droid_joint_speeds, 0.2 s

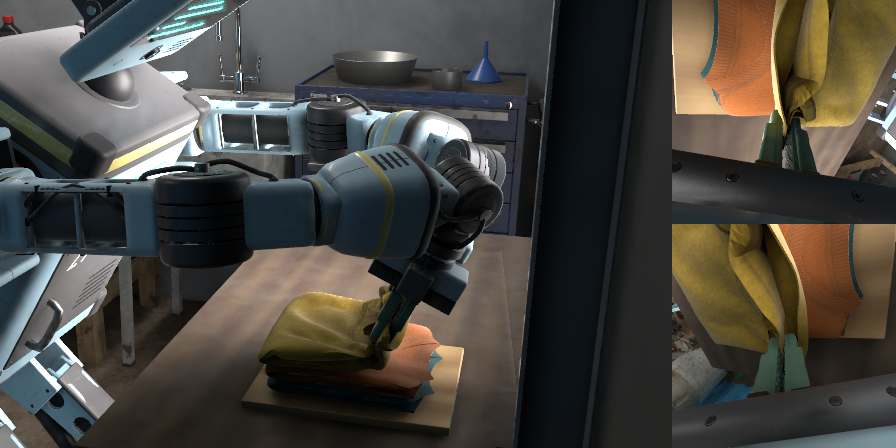R joints 129 12 -100 56 117 -107 -47, 560 -109 109, -42 -4 -90, 90 4 -43, 4. L joints 126 1 -93 48 115 -107 -37, 552 23 107, -43 -2 -90, -90 -6 44, 5. Torso joints 337. Base. Camera 738 -1032 575, -24 92 -32, 97 26 1

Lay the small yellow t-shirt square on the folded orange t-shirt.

[-0.02, -0.03, 0.01, -0.10, -0.02, -0.03, -0.15, 0.97, 0.00, -0.02, 0.01, -0.09, 0.00, 0.00, 0.02, 0.96, 0.000, 0.000, 0.000, 0.00]
